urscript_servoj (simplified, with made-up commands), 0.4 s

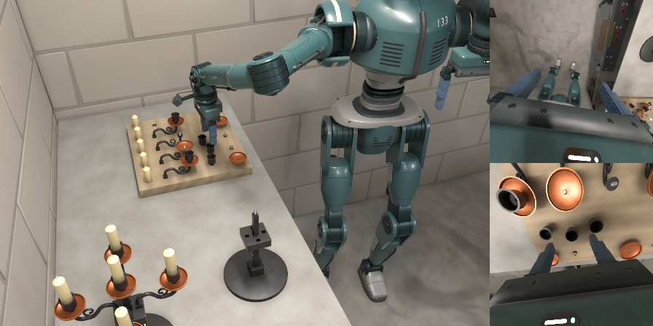R joints 96 36 109 115 95 69 -78, 58 -574 966, 1 1 -100, -95 -30 -1, 66. L joints 117 13 -89 85 -64 99 -105, 417 -4 1257, 0 0 -100, 0 -100 0, 110. Torso joints 494. Base. Camera 1214 -563 1780, -77 7 -63, 10 99 -2
right: servoj([1.6736, 0.6220, 1.8954, 2.0137, 1.6563, 1.1981, -1.3686])
right: rq_move(102)
left: servoj([2.0438, 0.2187, -1.5477, 1.4866, -1.1171, 1.7269, -1.8306])
left: rq_move(0)
set_torso([0.494])
set_base([0.000, 0.000, 0.0000])

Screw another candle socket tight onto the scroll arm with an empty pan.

right: servoj([1.6424, 0.6381, 1.9706, 1.9948, 1.7029, 1.1429, -1.3800])
right: rq_move(158)
set_base([0.000, 0.000, -0.0001])
